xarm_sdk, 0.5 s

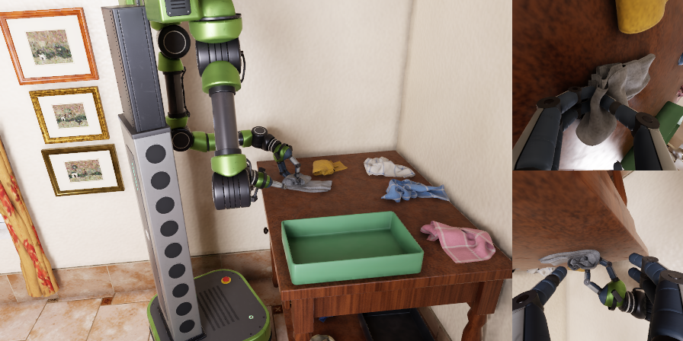R 318 -64 824, 69 46 -56, -55 83 0, 89, tips 0 -54 146, 12 52 147, -12 53 147. L 467 1 789, 24 -49 -84, 38 -75 55, 3, tips 0 10 143, 12 -11 144, -12 -10 144. Base. Camera -327 -1252 1542, 39 81 -43, 89 -46 -5
right.set_servo_cartesian([318.4, -63.6, 824.2, 179.5, 55.8, -147.0])
right.set_gripper_position(602)
right.move_thumb(0.0, -53.9, 145.7)
right.move_index(11.5, 52.5, 146.8)
right.move_middle(-11.5, 52.5, 146.9)
left.set_servo_cartesian([466.8, 1.4, 788.8, 147.0, 0.3, 26.6])
left.set_gripper_position(23)
left.move_thumb(0.0, 9.9, 142.6)
left.move_index(11.5, -10.9, 144.3)
left.move_middle(-11.5, -10.5, 144.2)
base.move(0.0, 0.0, 0.0)

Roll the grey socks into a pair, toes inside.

right.set_servo_cartesian([318.3, -63.4, 824.3, 179.5, 55.8, -147.0])
right.set_gripper_position(605)
right.move_thumb(0.0, -53.7, 145.6)
right.move_index(11.5, 52.6, 146.5)
right.move_middle(-11.5, 52.6, 146.5)
left.set_servo_cartesian([454.0, 21.9, 791.2, 150.9, 0.0, 23.1])
left.set_gripper_position(0)
left.move_thumb(0.0, -14.1, 128.5)
left.move_index(11.5, 8.6, 135.5)
left.move_middle(-11.5, 9.0, 135.1)
